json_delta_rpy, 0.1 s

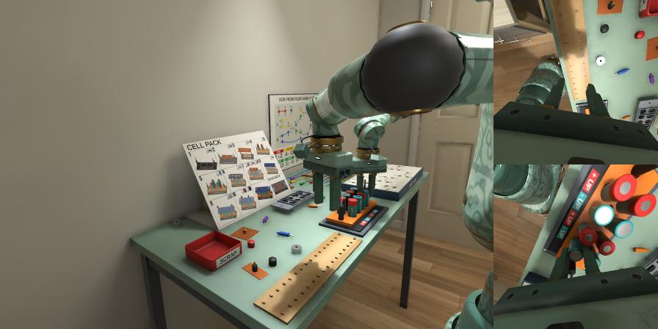R 407 -92 72, 1 -1 -100, 79 61 0, 25. L 421 259 156, -1 -1 -100, 87 -50 0, 42. Base. Camera 223 840 388, 57 -79 -22, -82 -57 -5

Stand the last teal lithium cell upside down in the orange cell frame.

{"right": {"grip": 0.36}}
